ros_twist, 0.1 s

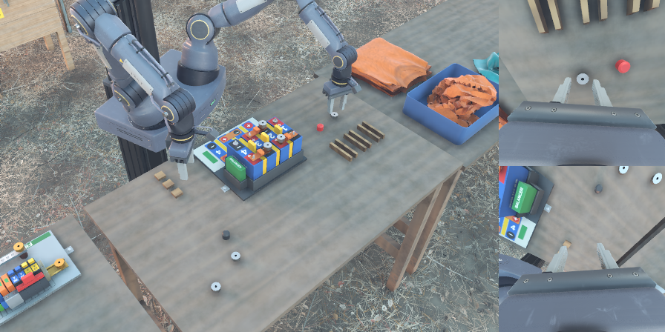R 371 -365 216, 1 0 -100, 34 -94 0, 57. L 577 288 49, 0 0 -100, -58 -82 0, 41. Base. Camera 992 -1107 1213, -34 60 -72, 87 49 0

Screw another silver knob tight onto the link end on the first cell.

right_twist: {linear: {x: 0.000, y: 0.000, z: 0.000}, angular: {x: 0.00, y: 0.00, z: 0.00}}
right_gripper: {position: 0.057}
left_twist: {linear: {x: -0.004, y: -0.005, z: -0.029}, angular: {x: 0.00, y: 0.00, z: 0.31}}
left_gripper: {position: 0.041}
cmd_vel: {linear: {x: 0.000, y: 0.000}, angular: {z: 0.00}}
